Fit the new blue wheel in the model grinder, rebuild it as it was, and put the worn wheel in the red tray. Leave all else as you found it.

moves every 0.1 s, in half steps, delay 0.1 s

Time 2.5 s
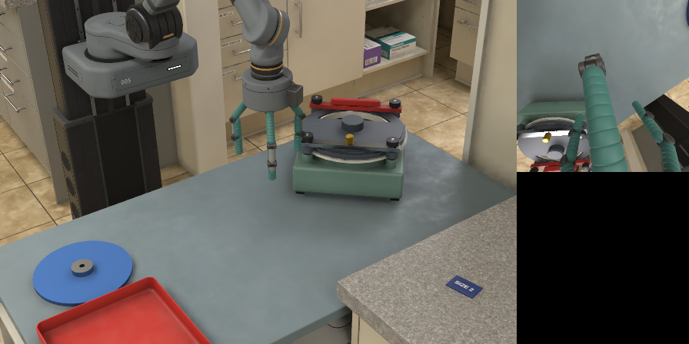C532 R502709595501600499417500445128e469602631

hold
R500494500
R500486500
R500482500
R500484500500500502500
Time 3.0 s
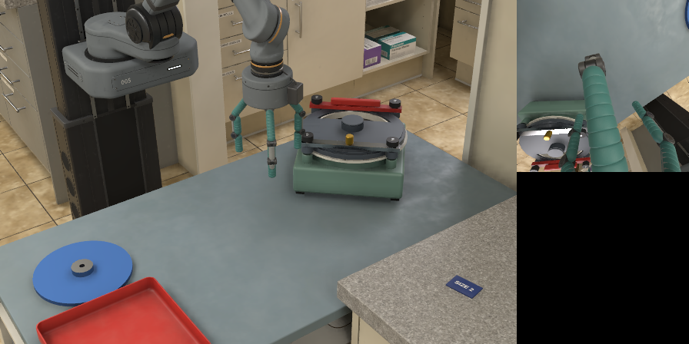C532 R502707595501600499417500445128e469602631

R500490500
R500496500
hold
hold
R500500500 B500501500
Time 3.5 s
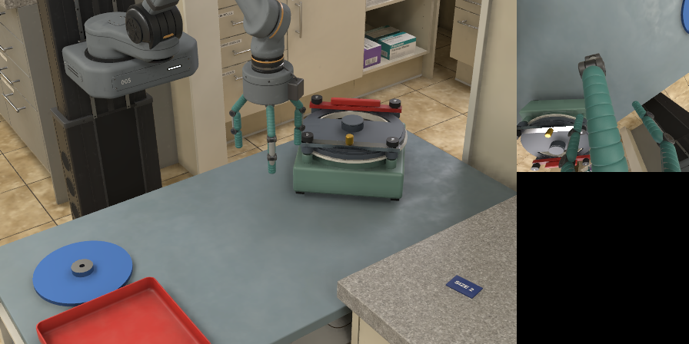C532 R502705595500600500417500445128e468601632

B500510500
B500525500
R505500503500500500500 B500540500
B500551500
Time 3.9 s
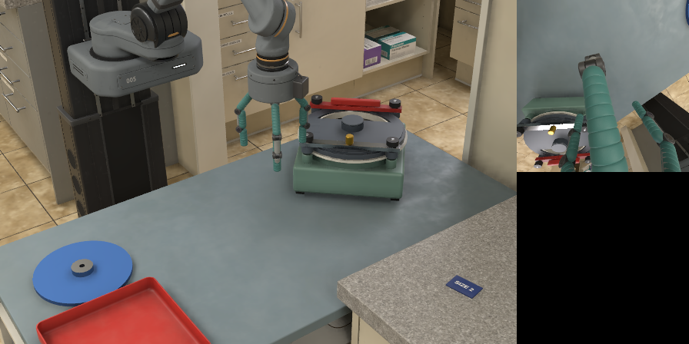C532 R510705599500600500417500445128e476601637

B500556499
B500555499
B500548500
B499536500
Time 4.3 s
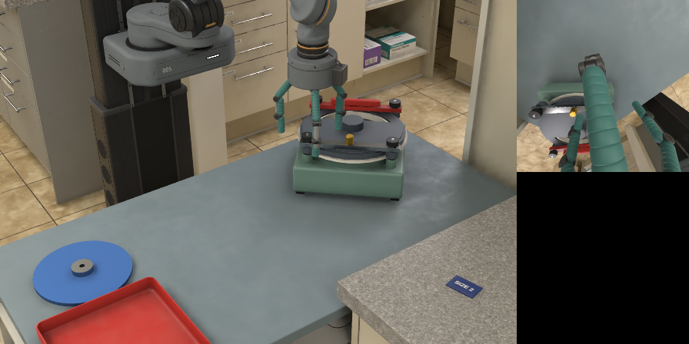C532 R530705613500600500417500445128e495601650

B499521500
hold
hold
hold
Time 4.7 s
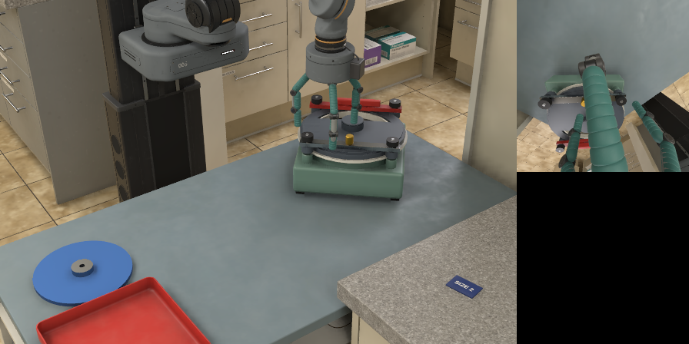C532 R534705616500600500417499445128e500601653

hold
hold
hold
hold
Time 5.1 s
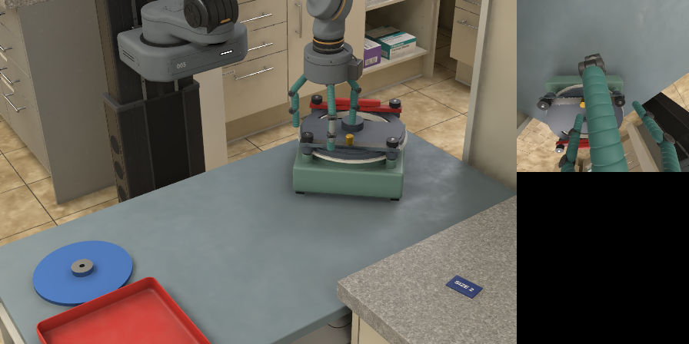C532 R533705616500600500417500445128e499601653

R506492501500544500500
R515484503500586500500
R529480504500604500500
R542484504500604500460
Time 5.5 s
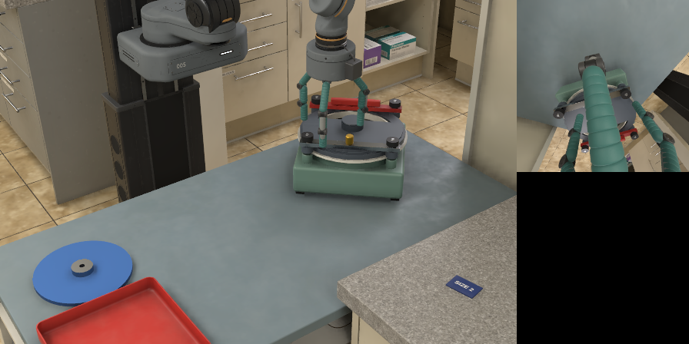C532 R536703616500600500402500482128e500601654

R554486505498604502460
R560488506498604502460
R565490507498604500460
R565494507498604500460
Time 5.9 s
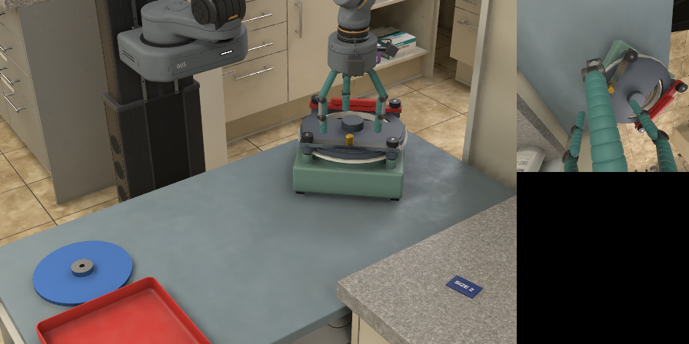C532 R549699617500600500424500565108e510607656

R565494507498604500460
R565496507498604498460
R558500506498604498460
R552504505500604500460
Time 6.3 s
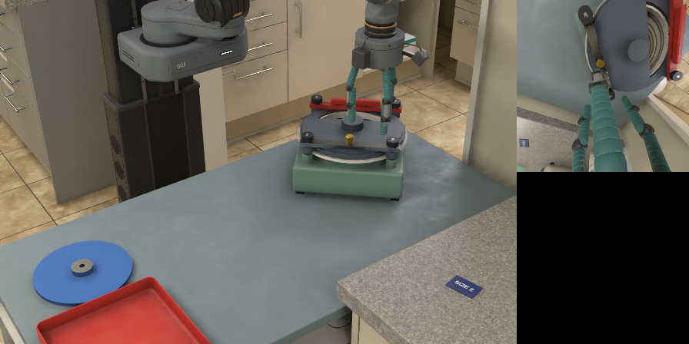C532 R563699619500600500492500600072e519615657

R542510504500604500462
R533514501498600500500
R518514500498574500500
R509512502500544498500
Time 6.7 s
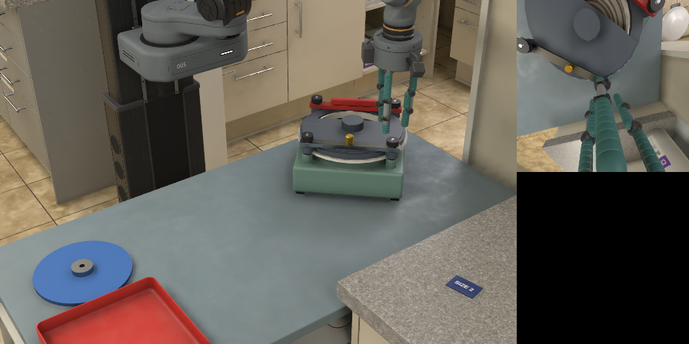C532 R569701620499600500553500585041e524622657

R502510500500520498500
R502506500
R502504500
hold
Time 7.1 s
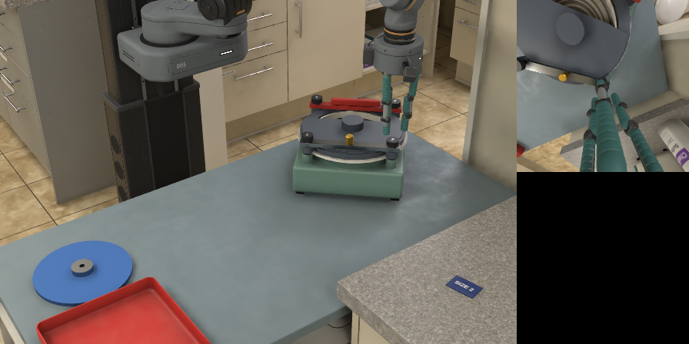C532 R570703620500600500564500577034e525623657

hold
hold
hold
R500522502
R503542504498500500500
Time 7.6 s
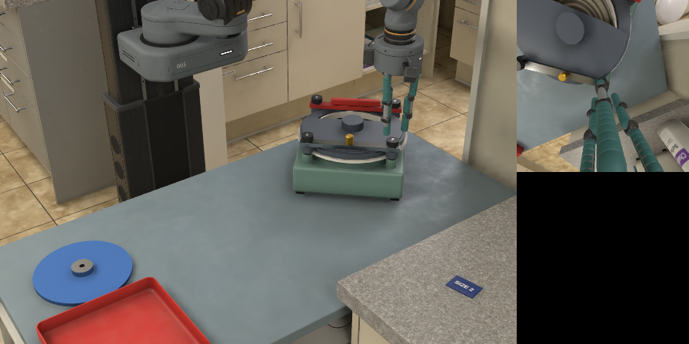C532 R570703620500600500564500577034e525623657

R502546502
R502534500
R500520498
R498510498
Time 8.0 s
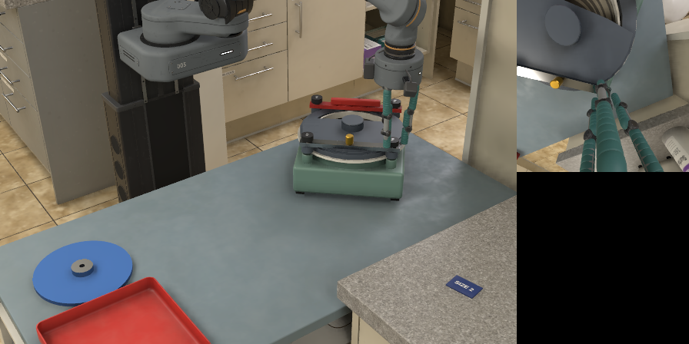C532 R570712620500600500564500577034e527626658

hold
hold
R502500502
R502500502500500500485
hold
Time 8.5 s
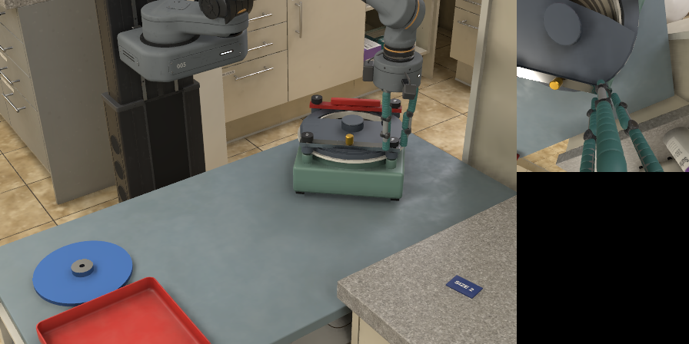C532 R570712620500600499564500577034e527626658

hold
hold
hold
hold
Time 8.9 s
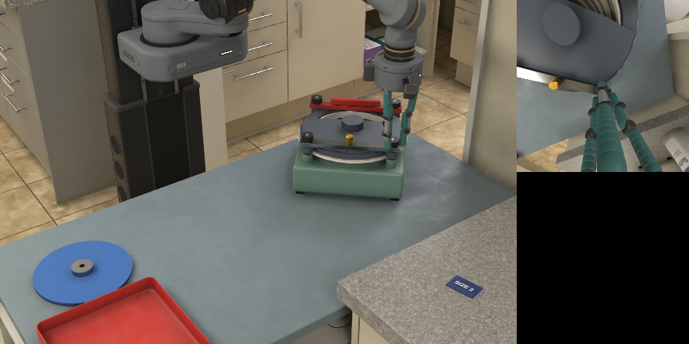C532 R571712620500600499564500577026e527626658

R498500500
R498500500500502500492
hold
hold
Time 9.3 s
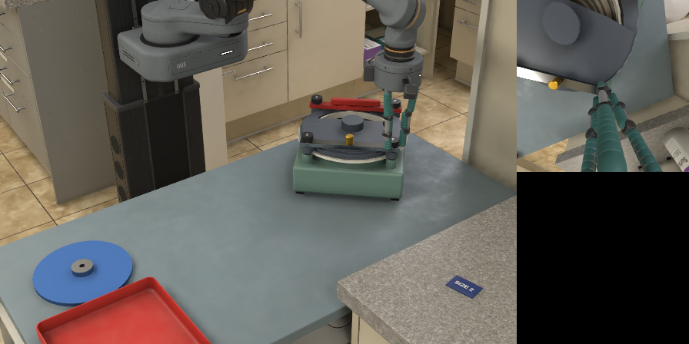C532 R571712620500600499564500577025e527626658

hold
hold
R498500500500452500500
R498500500502402500500
R498500500502380502500
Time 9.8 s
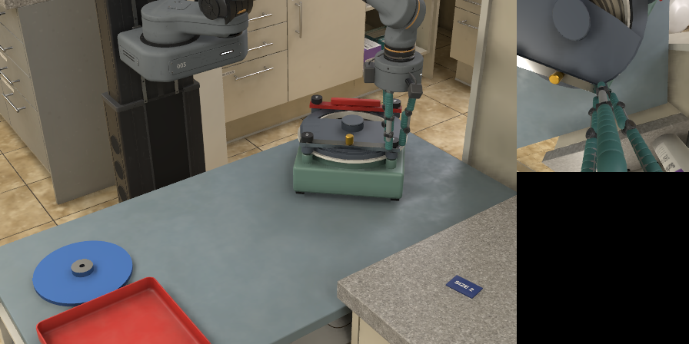C532 R571712620500600499534500594025e526625657

R498500500500378502500
R498500500500378500500
R498500500502380500500
R500500500502380500500
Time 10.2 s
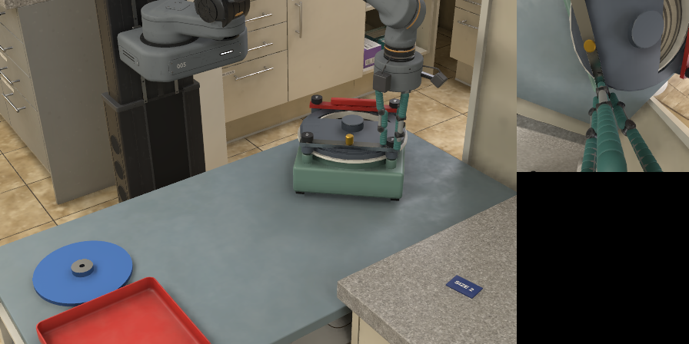C532 R571712620500600499447501585025e525624655

R500500500502378500500
R500500500502378502500
R500500500502380502500
R500500500502380500500
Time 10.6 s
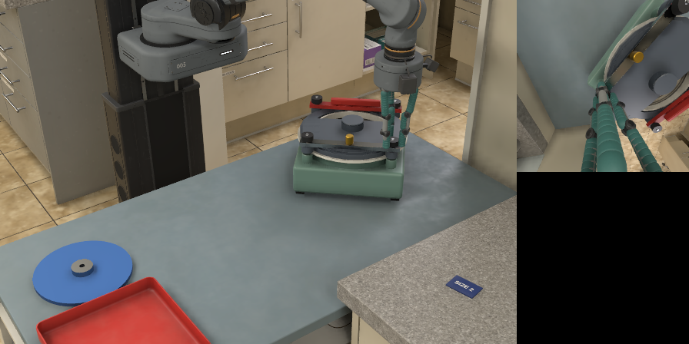C532 R571712620500600500403500523025e525624654

R500500500502380500500
R500500500502378500500
R500500500502378500500
R500500500502380500500
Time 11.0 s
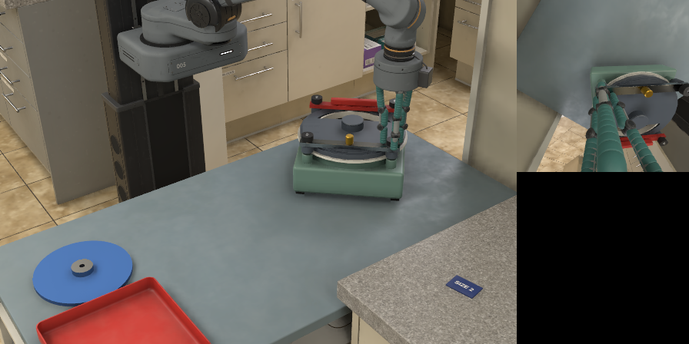C532 R570712620500600499429499430025e523623652

R500500500502380502500
R500500500502380502500
R500500500502378502500
R500500500502378500500
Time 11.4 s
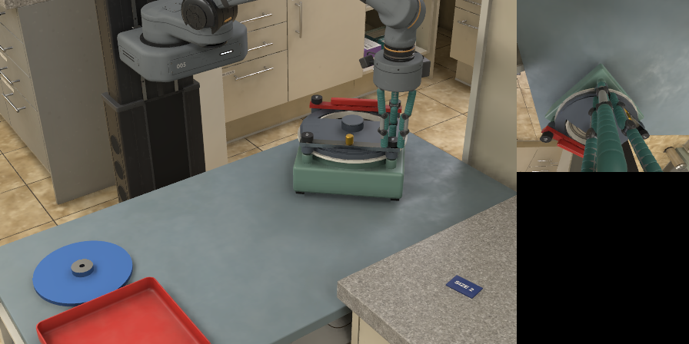C532 R570712620500600499510499401025e522624650

R500500502502380500500
R500500502502380502500
R500500502502386502510
R500500502500428500508
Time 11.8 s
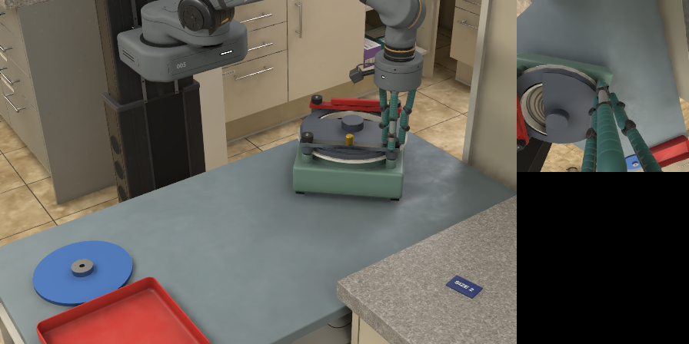C532 R571712620500600500583500444025e522625649

R498500502500474500500
hold
R500500498500510500500
R500500498500550500500
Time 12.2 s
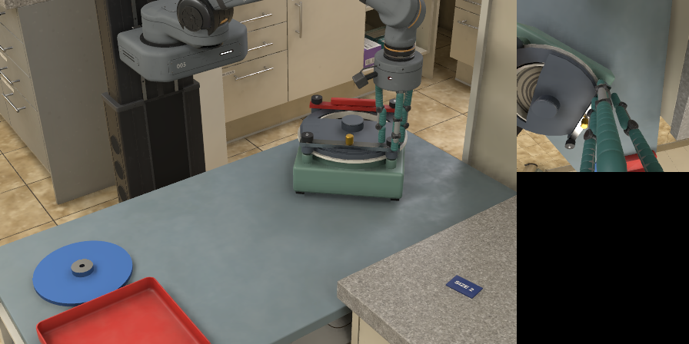C532 R570712620500600499589500454033e521625650

R500500500500594500500
R500500500500616500500
R500500500500620500500
R500500500500622500500
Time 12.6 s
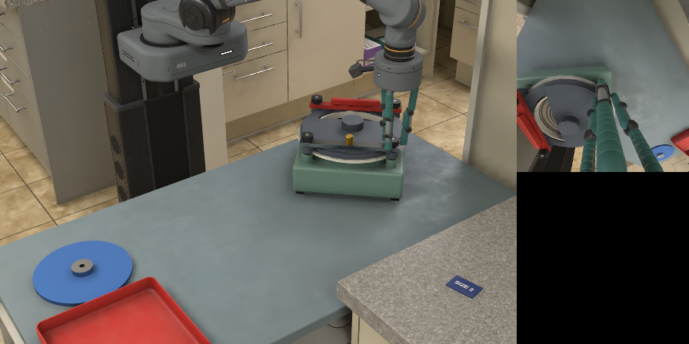C532 R570712620500600500540500408033e522625650

R500500500498622500500
R500500500498620500500
R500500500500620500500
R500500500500622500500
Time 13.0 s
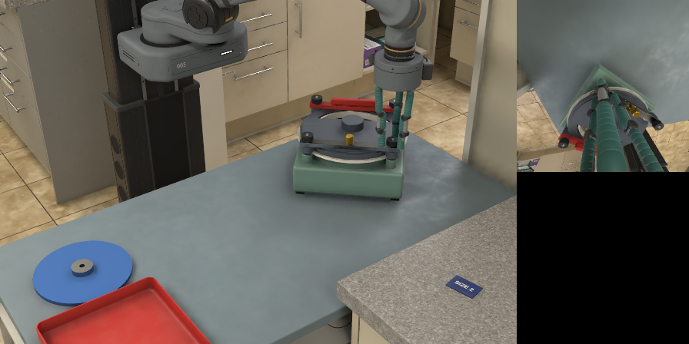C532 R571712620500600500443500418033e523624651

R500500500498622500500
R500500502498620500500
R500500500500620500500
R500500498500620500500
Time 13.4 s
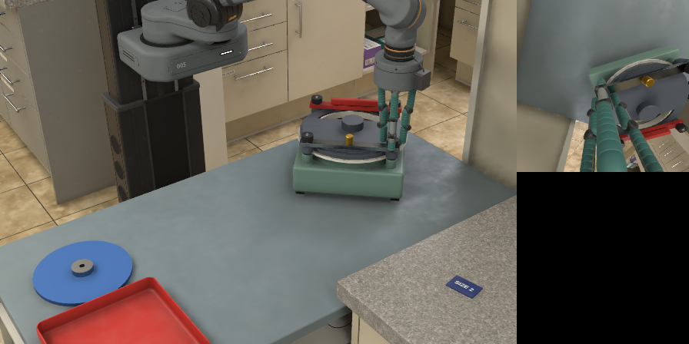C532 R571712620500600500400500493033e524623652

R500500500498620500500
R500500502498620500500
R500498502498620500500
R500500498498622500500
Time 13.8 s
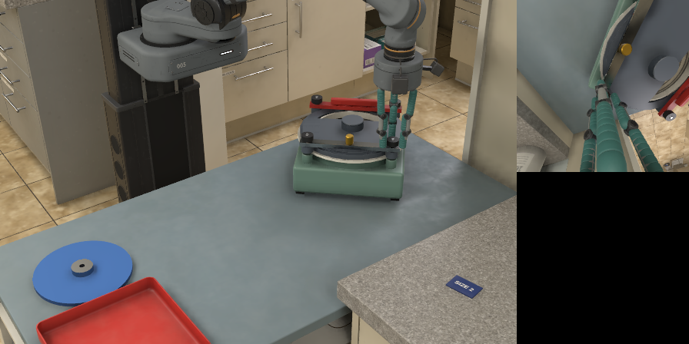C532 R570712620500600500425500566033e525623654

R500500498500622500500
R500500500500620500500
R500500502498620500500
R500500502498620500500e512514516
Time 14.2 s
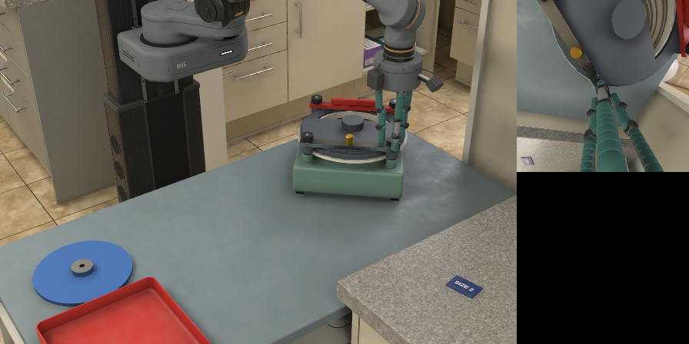C532 R570712620500600500516500599033e526624656

R502500500498612500489
R500500500500570500500
R500500498500526500500
hold
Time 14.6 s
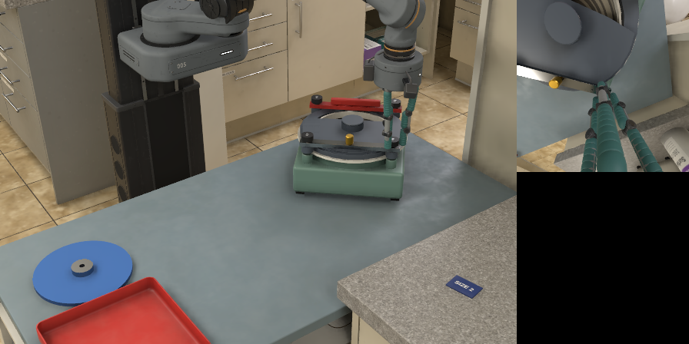C532 R571712620501600500564500577026e527626658

hold
R498502500500500502495
R498500500500492502500
R498500500500450500500
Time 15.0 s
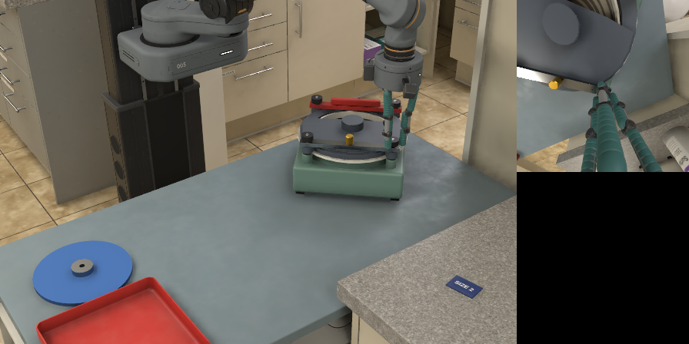C532 R571712620500600500564500577026e527627658

R498500500500404500500
R498500500500382500500
R498500500500378500500
R498500500500378502500
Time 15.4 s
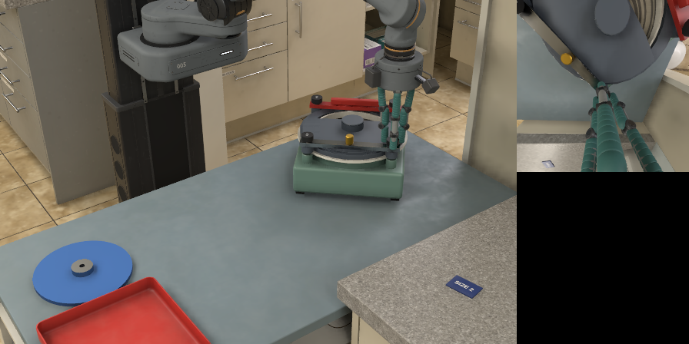C532 R571712620500600499490501599025e526624656

R498500500500378502500
R498500500502380500500
R498500500502380500500
R500500498502378502500
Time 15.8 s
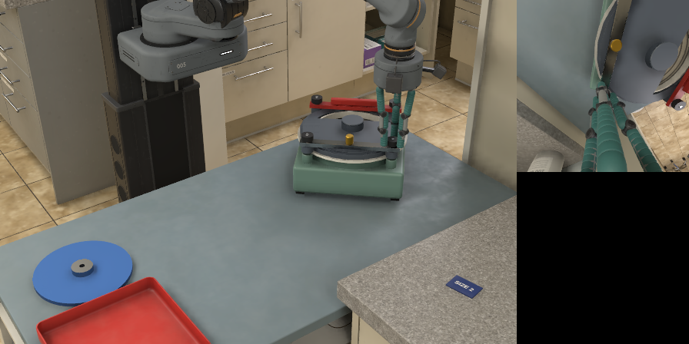C532 R571712620500600499422501563025e525623655

R500500498502378502500
R500500498502380500500
R500500498502380500500
R500500500502380500500
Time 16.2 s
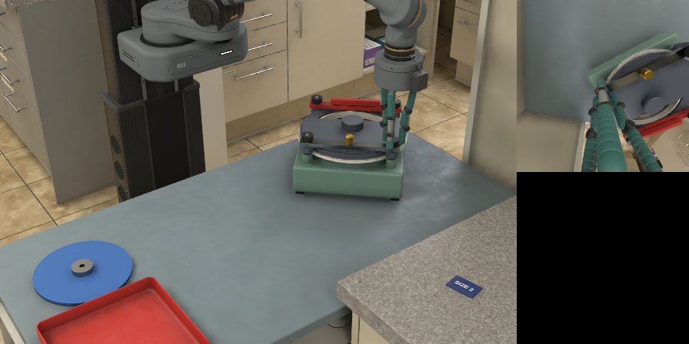C532 R570712620500600499405500468025e524623652

R500500500502380500500
R500500500502378500500
R500500500502378500500
R500500500502380500500
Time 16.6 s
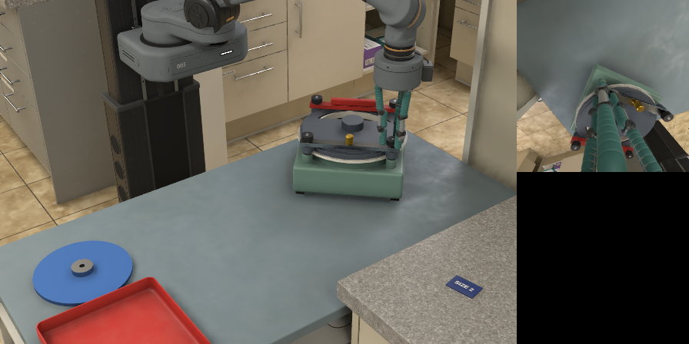C532 R570712620500600499456499410025e523623651

R500500500502380500500
R500500500502380500500
R500500500502378500500
R500500502500378500500
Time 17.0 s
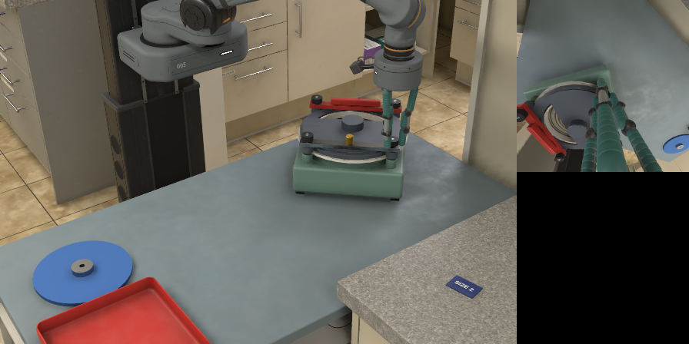C532 R570712620500600500542500409025e522624650

R500500502500388500510
R500500502500430502508
R500500500500474500500
R500500500500496500500
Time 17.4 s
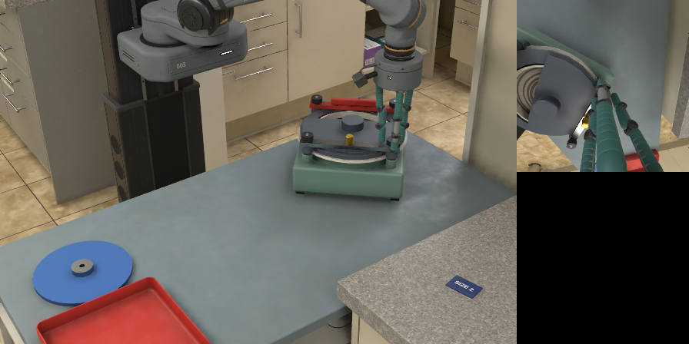C532 R571712620500600500589500454034e521625650

hold
R500500500
hold
hold
R500500500500550500500
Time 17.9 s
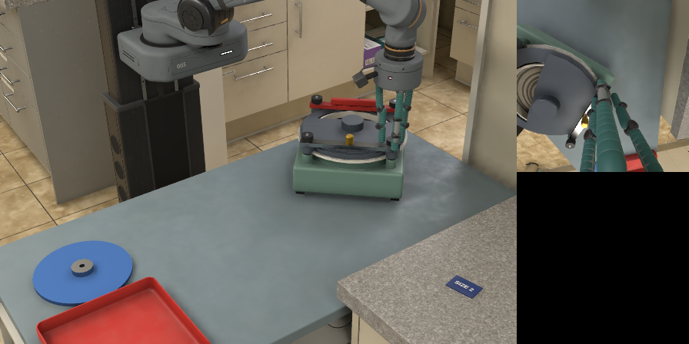C532 R570712620500600500589500454034e521625650

R500500500500600500500
R500500500498618500500
R500500500498620500500
R500500500500620500500
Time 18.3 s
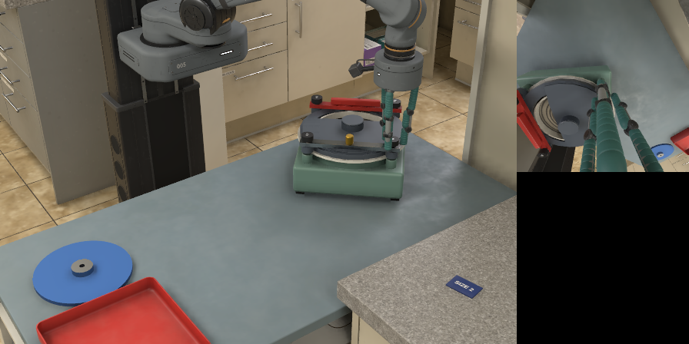C532 R571712620500600500529500404034e522624650

R500500500500622500500
R500500500498622500500
R500500500498620500500
R500500500498620500500
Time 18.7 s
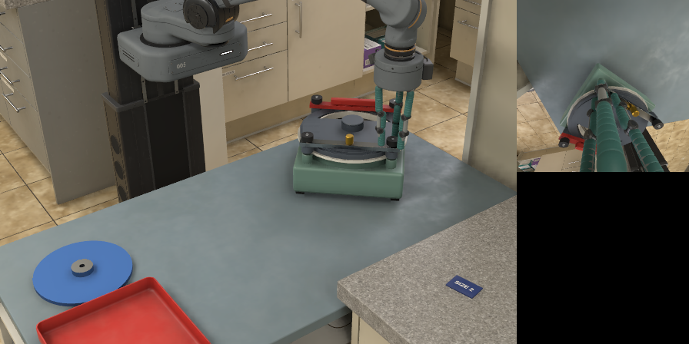C532 R570712620500600500443500418034e523624651

R500500500498620500500
R500500500498620500500
R502500500500620498500
R500500500500622498500
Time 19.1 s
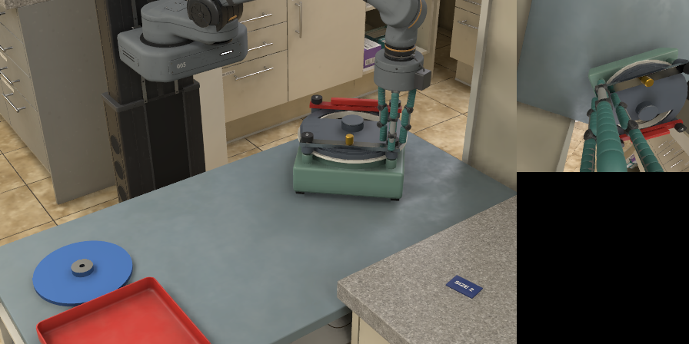C532 R571712620500600500400500493034e524623653

R500500500498622500500
R500500500498620500500
R500500500498620500500
R500500500500620500500
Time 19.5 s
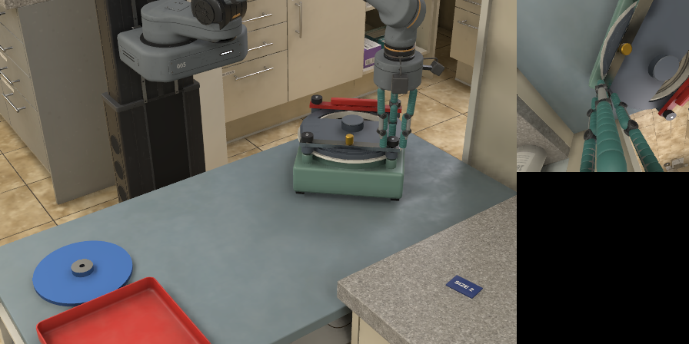C532 R570712620500600500432500574034e525623654

R500500500500620500500
R500500500500622500500
R500500500498620502500
R500500500498620502500
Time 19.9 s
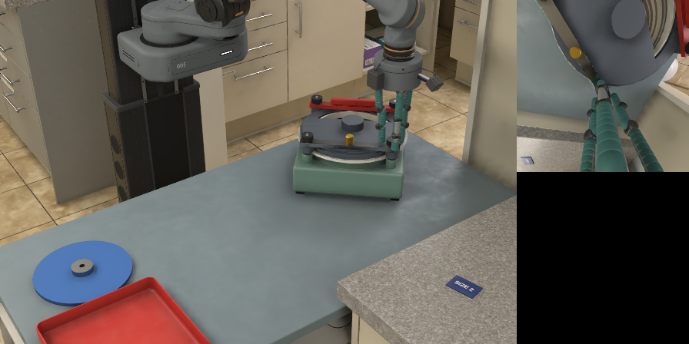C532 R570712620500600500515500599034e526625656

R500500500498612500488
R500500500500572500500
R500500500500526500500
hold
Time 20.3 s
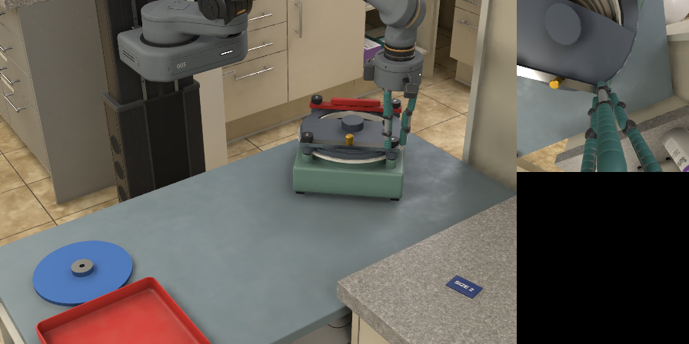C532 R571712620500600500565500576026e527626657

hold
hold
R498500500500492500495
R498500500500450500500
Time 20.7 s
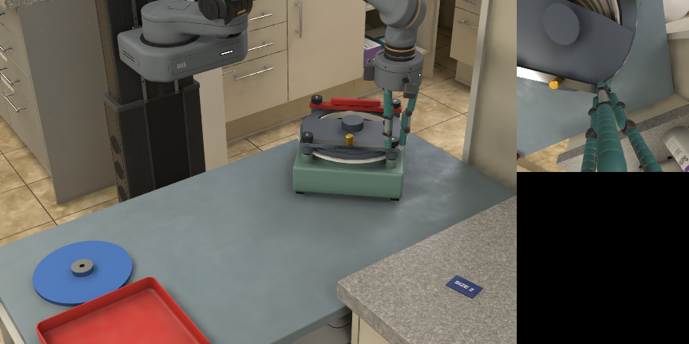C532 R571712620500600500563500578026e526626657

R498500500500404500500
R498500500500382500500
R498500500500378500500
R498500500502378500500
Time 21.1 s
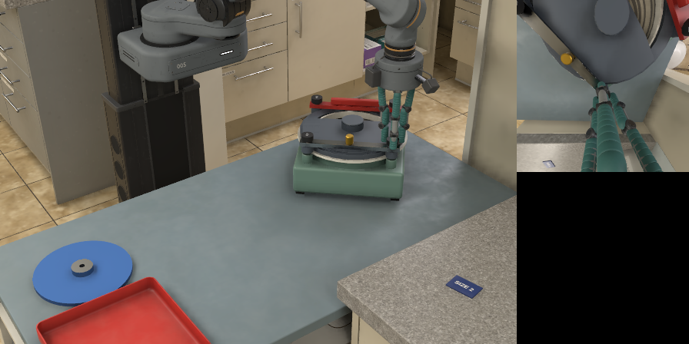C532 R571712620500600499490501599025e526624656

R498500500502378502500
R498500500500378500500
R498500500500378500500
R498500500502380500500
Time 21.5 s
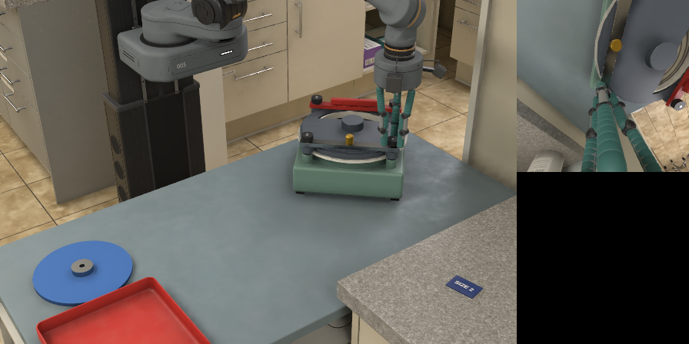C532 R571712620500600499416501554025e524623654

R500500498502380502500
R500500498502378502500
R500500498500378500500
R500500500502380500500
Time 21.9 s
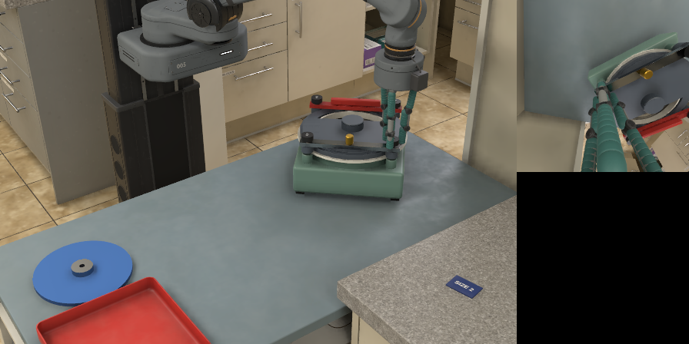C532 R571712620500600499405500467025e523623652

R500500500502380500500
R500500500502378500500
R500500500502378500500
R500500500502380500500
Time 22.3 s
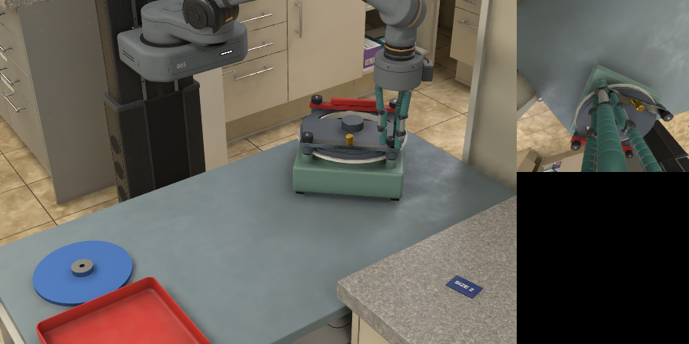C532 R570712620500600499467499406025e522624651

R500500500502380500500
R500500500502380500500
R500500500502380500500
R500500500502378500500
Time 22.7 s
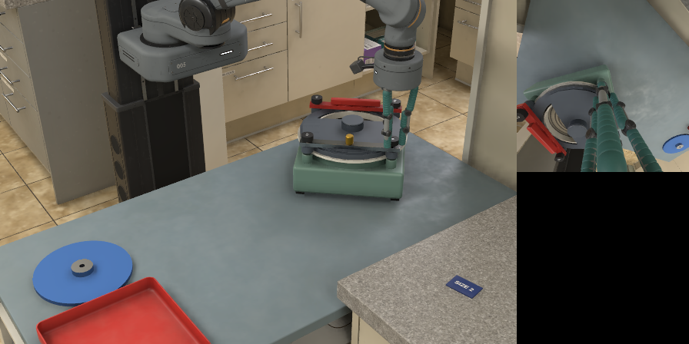C532 R570712620500600499552499415025e521624650

R500500500502386500510
R500500502500428500508
hold
hold
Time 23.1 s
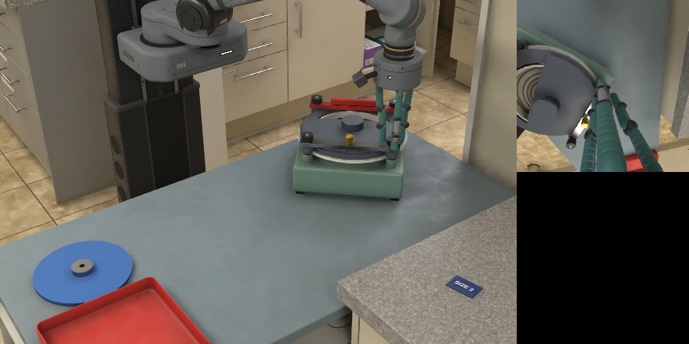C532 R571712620500600499589499455034e521625650

R500500498500510502500
R500500498500550500500
R500500500500594500500
R500500502500616500500
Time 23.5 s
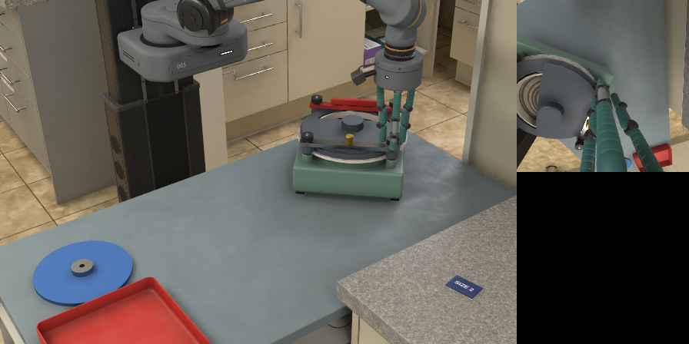C532 R570712620500600500567500426034e521625650

R500500502500620500500
R500500500498622500500
R500500500498622500500
R500500500500620500500
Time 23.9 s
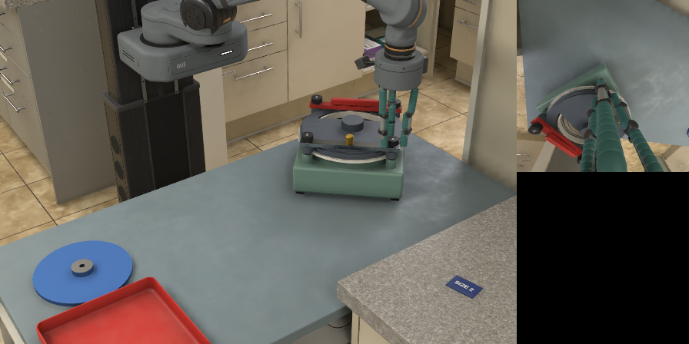C532 R571712620500600500484499401034e522624651

R500500500500620500500
R500500498498620500500
R500500500498620500500
R500500500498622500500
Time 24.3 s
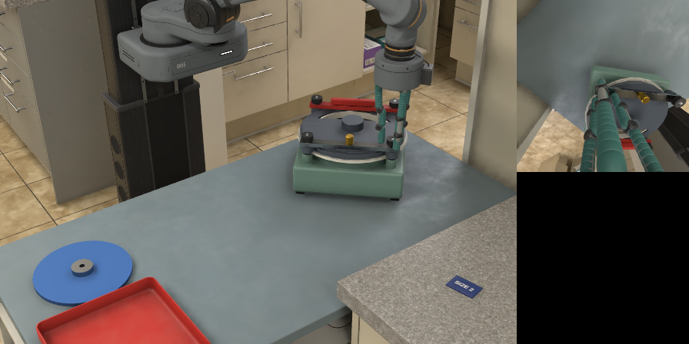C532 R570712620500600500413500450034e523624652

R500500500498622500500
R500500500498620500500
R500500500498620498500
R500500500498620498500
